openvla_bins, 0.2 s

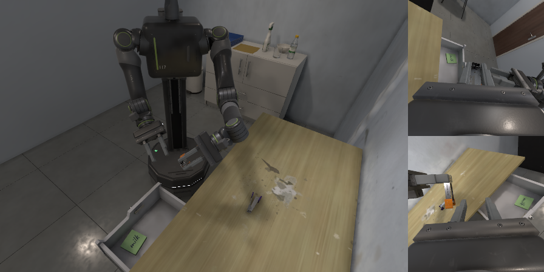R -163 73 741, 43 88 -21, -90 44 0, 42. L -67 92 680, -85 53 3, -53 -85 0, 20. Camera 900, 5 -75 -66

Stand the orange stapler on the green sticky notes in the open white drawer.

144 116 110 110 137 120 97 111 125 115 138 115 133 38
